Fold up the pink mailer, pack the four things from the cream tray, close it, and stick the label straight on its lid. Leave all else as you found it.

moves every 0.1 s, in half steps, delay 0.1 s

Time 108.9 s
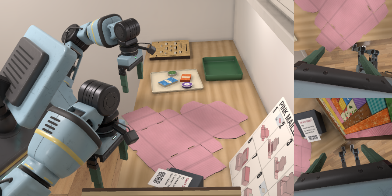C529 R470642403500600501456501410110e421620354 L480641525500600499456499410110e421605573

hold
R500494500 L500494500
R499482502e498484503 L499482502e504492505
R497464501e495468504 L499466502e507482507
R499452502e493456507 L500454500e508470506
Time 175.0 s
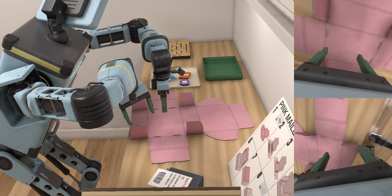C529 R484670510523597504408523470090e458608432 L507684546500600500502500400092e485619620

R492538497506542494500 L500554500
R494558498505530496500e512526508 L500542500
R497560501502516497497 L500536500
R500546500501504498500 L501536503
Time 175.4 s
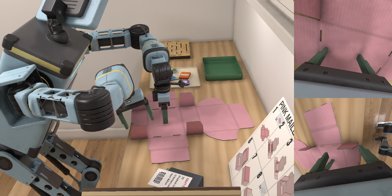C529 R482678509528596501404528498093e460613434 L507693545501600499502499400091e485624620

R503528499 L501538503
L501540503
hold
hold
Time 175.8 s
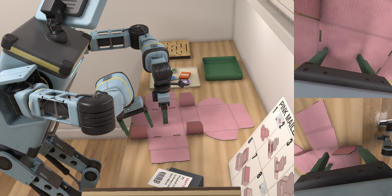C529 R482683509528596501404528498092e461615434 L507693545501600499502499400091e485624619

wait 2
R506502499
hold
R506502499
R506502499
hold
R506502499
R512504496
R519502496499498502500
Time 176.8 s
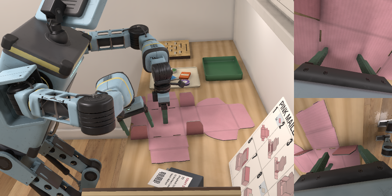C529 R483683509528596501404528498092e461615433 L507693545501600499502499400091e485624619

R521490497
R522476500
R531468501501500498500
R539468499
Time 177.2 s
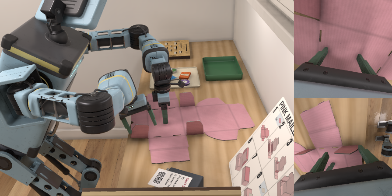C529 R486679509527596501404527497093e460613433 L507693545501600499502499400091e485624619

R548470500
R554474502
R558482503e505484511
R559490501
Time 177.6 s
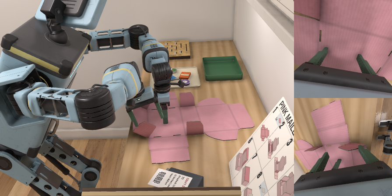C529 R494673509527596501404527497093e461610435 L507693545501600499502499400091e485624619

R559498501
R557504501
R554510502
R551512503
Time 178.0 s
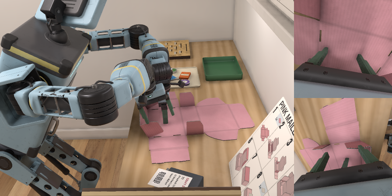C529 R505672510527596501404527497092e463610438 L507693545501600499502499400091e485624619

R545518501
R543518500500500500497
R549506501498500513500
R564494501499500523500
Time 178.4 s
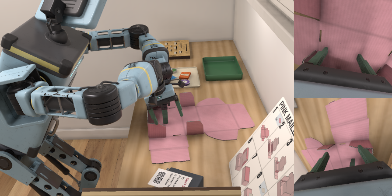C529 R514673510523597500403523497089e466612442 L507693545501600499502499400091e485624619

R580494502500500522500
R589508504500500514500
R580534502500500507500
R561558502501500503500
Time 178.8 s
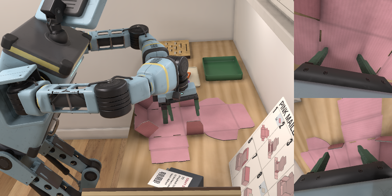C529 R528674510511599500401511497089e470613452 L507693545501600499502499400091e485624619

R534568499
R512564501
R496540499
R487514498500500500500
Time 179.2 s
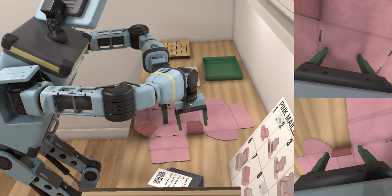C529 R533687510511599500401511497089e473621457 L507693545501600499502499400091e485624619

R485492497501500503500
R484480499500500507496e497482493
R481474500499500509500e498476496
R478470500499500509485
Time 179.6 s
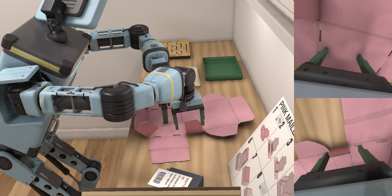C529 R530682510509600500400509497088e472618455 L507693545501600499502499400091e485624619

R474472500499500512500
R469480499499500512482
R469486499499500512500
R469494499499500512485
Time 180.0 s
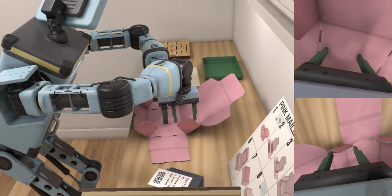C529 R525676510504600500400504497061e471615453 L507693545501600499502499400091e485624619

R471500500
R469508499498498506492
R469512499499500504500
R472516498499500504497
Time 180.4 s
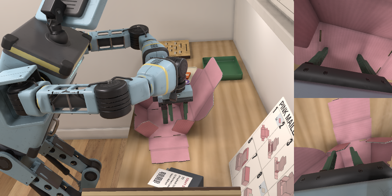C529 R519674510502600500400502497042e470614451 L507693545501600499502499400091e485624619

R475516498
R478516497
R487514498501500503500
hold
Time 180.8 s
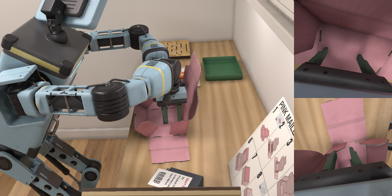C529 R514676510502600500400502497040e469614448 L507693545501600499502499400091e485624619

hold
hold
L498508503502500501497
L495478504502500501484e499478504
L488440507
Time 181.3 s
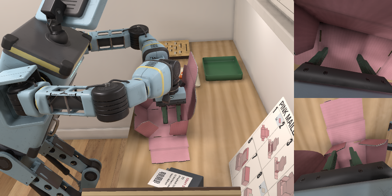C529 R514676510501600500400501497039e469614447 L506693546500600500502500400082e485623620

L480412513498500499474
L465414520
L452424526502500501461
L442436534e487460542
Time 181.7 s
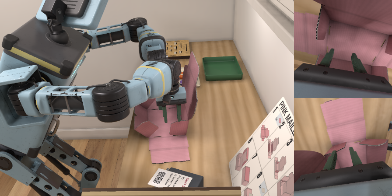C529 R514676510501600500400501497039e469614448 L501676549501600499502499400043e483613627

L436450542499500502472e480466552
L437478552499500502500e479482558
L445504555501500503491
L461524544
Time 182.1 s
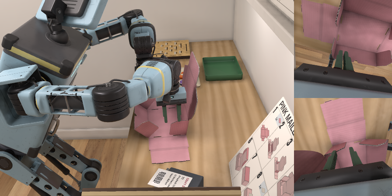C529 R514676510501600500400501497039e469614448 L487667559501600499502499400000e479609638

L477534528
L494530513
L508520506
L521510502
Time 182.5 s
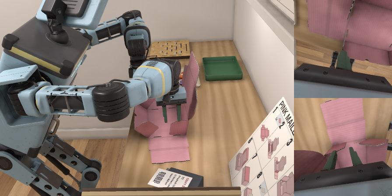C529 R514676510501600500400501497039e469614448 L484672564500600500502500400000e478612642

L528510502
L531512501
L531512501500500500500
L531514501
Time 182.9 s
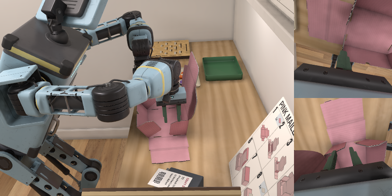C529 R514676510501600500400501497039e469614448 L489673564501600500502500400000e478613642

L531514501
L531516501
R498510499501500503500 L529516500e504500491
R493514500499498504500 L526518500e504502491
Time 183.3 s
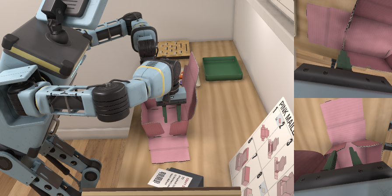C529 R514676510501600500400501497039e469614447 L496674564501600499502499400000e478613641

R487518498500498507500 L523518501
R484520499500496507500 L519516500
R485520497500494507507 L516516501
R485520497500496500500
